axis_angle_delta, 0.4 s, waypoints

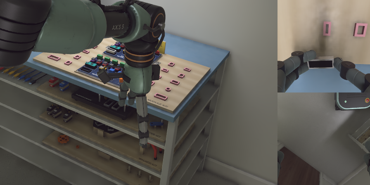R 328 -368 1069, 0 0 -100, 0 100 0, 126, tips 0 -75 146, 12 74 147, -12 74 147. L 305 608 841, 0 1 -100, -72 -70 -1, 31, tips 0 23 144, 12 -20 145, -12 -30 147. Base. Camera 127 -1007 1584, 26 79 -55, 96 -27 6

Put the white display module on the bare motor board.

right position: 0.0 0.0 0.0; rotation: 0.42 0.91 0.02 0.1
left position: 0.3 -8.1 1.8; rotation: -0.01 0.00 -1.00 23.5; gripper: 2.0; thumb: 0.0 0.1 0.1; index: 0.0 -0.6 0.1; middle: 0.0 0.8 -0.2
base: 0.0 0.0 0.0
